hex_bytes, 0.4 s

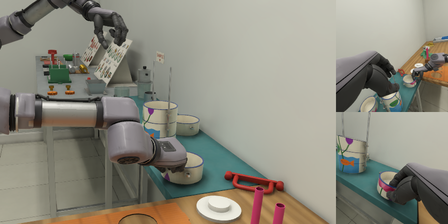R 14 375 784, 4 85 53, 81 -34 49, 0, tips 15 39 124, 21 53 125, 5 51 125, -11 40 58, -27 38 53. L -166 88 1019, 22 85 -49, -89 38 25, 25, tips 15 -27 124, 22 -67 126, 5 -67 125, -11 -40 66, -27 -37 59. Base. Camera 414, 1 28 96, 100 -5 0

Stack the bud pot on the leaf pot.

94990755C80C834754FFA8008008008008008008008008007FF80D7ED7FC80E7E9800800800800800800BDB800800800800800800800800800800800800800800800800800800
